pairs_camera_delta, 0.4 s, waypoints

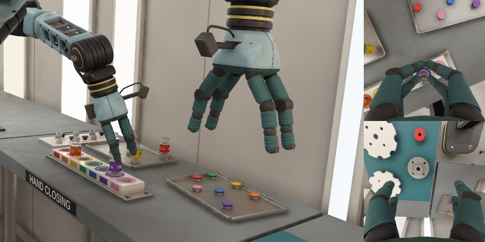R 77 13 609, -7 98 18, -70 -18 69, 112, tips 19 -66 131, 19 66 131, -19 66 131, -19 -66 131. L -125 66 981, 26 93 26, 25 19 -95, 0, tips 19 9 129, 19 -5 127, -19 -16 131, -19 14 130. Base. Camera 332, 7 -98 -18

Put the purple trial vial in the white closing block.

R: position x=+0 y=+0 z=+0 rotation rx=+0.0 ry=+0.0 rz=-0.1 | L: position x=-1 y=+8 z=+2 rotation rx=+0.0 ry=+0.0 rz=-0.1 grip=+22 thumb thumb_x=+0 thumb_y=+10 thumb_z=+2 index index_x=+0 index_y=-13 index_z=+4 middle middle_x=+0 middle_y=-4 middle_z=+0 ring ring_x=+0 ring_y=+5 ring_z=+0 | base forward=+0 left=+0 turn_left=+0.0
